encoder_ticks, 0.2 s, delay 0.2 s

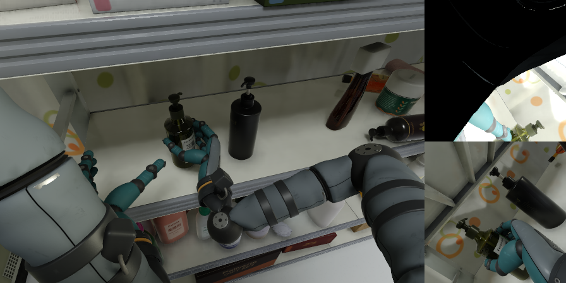R joints 71 35 -111 117 -36 -90 -160, 513 -47 93, 77 63 7, 63 -77 6, 50, tips 15 14 124, 21 79 125, 4 79 125, -12 79 121, -27 88 110. L joints 128 -11 -130 143 -121 116 76, 396 55 159, 92 -36 -13, -36 -93 0, 96, tips 15 12 123, 21 -106 124, 4 -106 125, -13 -107 122, -28 -104 102. Torso joints 718. Camera 134 -22 441, 68 -18 -71, -26 -97 0
2860,2447,780,3377,1642,1027,226,50,15,14,124,21,79,125,4,79,125,-12,79,121,-27,88,110,3500,1920,567,3679,668,3365,2910,96,15,12,123,21,-106,124,4,-106,125,-13,-107,122,-28,-104,102,718

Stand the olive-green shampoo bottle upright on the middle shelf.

2836,2413,790,3350,1650,977,215,35,19,56,111,21,55,120,5,64,121,-12,72,121,-28,88,110,3499,1920,566,3679,666,3364,2910,96,15,12,123,21,-106,124,4,-106,125,-13,-107,122,-28,-104,102,718
